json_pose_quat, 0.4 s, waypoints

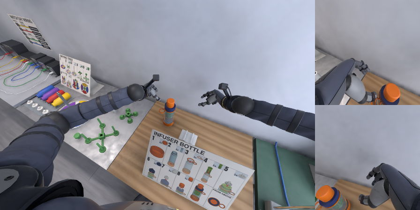R 618 -139 273, 17 64 -75, 97 -26 0, 31, tips 15 15 124, 15 79 126, 6 44 74, -10 41 65, -22 39 60. L 613 115 273, 30 -52 -80, -87 -50 0, 59, tips 15 -9 124, 24 -83 125, 6 -83 125, -10 -40 63, -22 -40 56. Base. Camera 127 15 751, 65 13 -75, 20 -98 0
{"right": {"position": [0.618, -0.139, 0.273], "rotation": [0.217, -0.741, -0.569, -0.282], "gripper": 0.031, "thumb": [0.015, 0.015, 0.124], "index": [0.015, 0.079, 0.126], "middle": [0.006, 0.044, 0.074], "ring": [-0.010, 0.041, 0.065], "little": [-0.022, 0.039, 0.060]}, "left": {"position": [0.613, 0.115, 0.273], "rotation": [0.156, 0.821, -0.478, 0.272], "gripper": 0.059, "thumb": [0.015, -0.009, 0.124], "index": [0.024, -0.083, 0.125], "middle": [0.006, -0.083, 0.125], "ring": [-0.010, -0.040, 0.063], "little": [-0.022, -0.040, 0.056]}, "base": [0.000, 0.000, 0.000]}

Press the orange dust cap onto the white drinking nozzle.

{"right": {"position": [0.619, -0.138, 0.272], "gripper": 0.032, "ring": [-0.010, 0.041, 0.066], "little": [-0.021, 0.040, 0.059]}, "left": {"position": [0.617, 0.187, 0.275], "rotation": [0.140, 0.856, -0.381, 0.321], "thumb": [0.015, -0.010, 0.124], "index": [0.023, -0.083, 0.125], "middle": [0.007, -0.084, 0.125], "ring": [-0.010, -0.040, 0.066], "little": [-0.022, -0.040, 0.058]}}
